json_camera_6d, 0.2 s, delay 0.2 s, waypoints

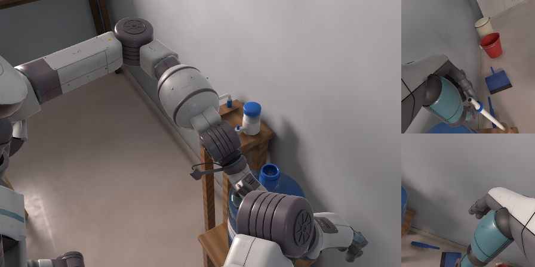R 213 241 724, 4 74 67, 93 -27 24, 119, tips 21 -14 152, 30 130 154, 6 130 155. L 140 244 1031, 8 77 63, -75 -37 55, 19, tips 21 -38 153, 34 -77 155, 9 -78 154. Camera 1664, -4 -74 -67
{"right": {"position": [0.213, 0.241, 0.724], "rotation": [-0.361, -0.618, 0.698, 0.931, -0.275, 0.239], "gripper": 0.119, "thumb": [0.021, -0.014, 0.152], "index": [0.030, 0.130, 0.154], "middle": [0.006, 0.130, 0.155]}, "left": {"position": [0.140, 0.244, 1.031], "rotation": [-0.656, 0.518, -0.549, -0.751, -0.371, 0.547], "gripper": 0.019, "thumb": [0.021, -0.038, 0.153], "index": [0.034, -0.077, 0.155], "middle": [0.009, -0.078, 0.154]}}

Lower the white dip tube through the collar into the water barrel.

{"right": {"position": [0.213, 0.241, 0.724], "rotation": [-0.361, -0.619, 0.698, 0.932, -0.275, 0.238], "gripper": 0.119, "thumb": [0.021, -0.014, 0.152], "index": [0.030, 0.130, 0.154], "middle": [0.006, 0.130, 0.155]}, "left": {"position": [0.140, 0.244, 1.031], "rotation": [-0.655, 0.519, -0.549, -0.751, -0.370, 0.547], "gripper": 0.004, "thumb": [0.021, -0.045, 0.153], "index": [0.034, -0.069, 0.155], "middle": [0.009, -0.070, 0.154]}}
